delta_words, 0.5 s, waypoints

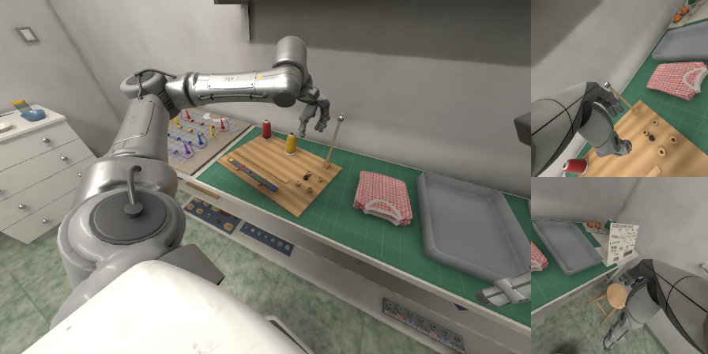R 311 230 47, 0 100 0, 99 0 -10, 104, tips 9 -10 133, 25 112 135, 7 113 135, -11 113 131. L 152 299 526, 0 100 2, -82 1 -57, 56, tips 13 -15 134, 25 -87 135, 7 -87 136, -11 -44 71. Base. Camera 552, 0 70 71, 100 0 0

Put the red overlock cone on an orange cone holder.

R right 0t500500500i500500500m500500500r500500500 L left 9 up 9 away 21 ccw 1 open 1t500500500i500500500m500500500r500500500 B500500500
